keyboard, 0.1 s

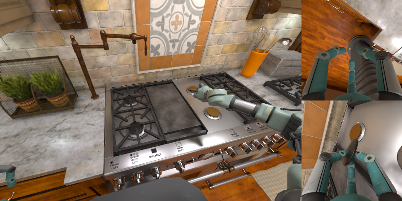R 307 496 644, 0 51 86, 0 86 -51, 2, tips 0 -16 146, 4 2 145, -6 2 145. L -440 449 94, 0 100 0, 27 0 96, 35, tips 0 26 147, 22 -12 147, -22 -13 147. Base. Head -14 41. Camera 587, 0 66 75, 100 0 0

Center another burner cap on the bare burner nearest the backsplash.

R> d5 f7 w19 e1 z13
